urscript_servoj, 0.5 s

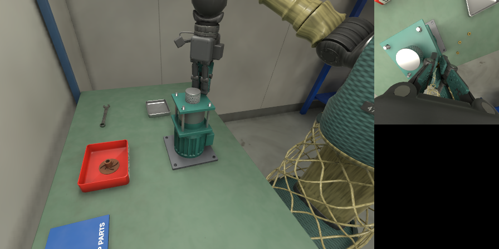R joints 139 57 46 122 -69 -77 -77, 598 -290 986, 0 0 -100, -77 -64 0, 8. Torso joints 549. Camera 869 151 1234, -37 -70 -61, -90 43 5
servoj([2.4304, 1.0025, 0.7999, 2.1377, -1.2071, -1.3521, -1.3376])
rq_move(237)
set_torso([0.549])

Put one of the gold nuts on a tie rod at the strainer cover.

servoj([2.5147, 0.9478, 0.6830, 2.1370, -1.1645, -1.2775, -0.2944])
rq_move(255)
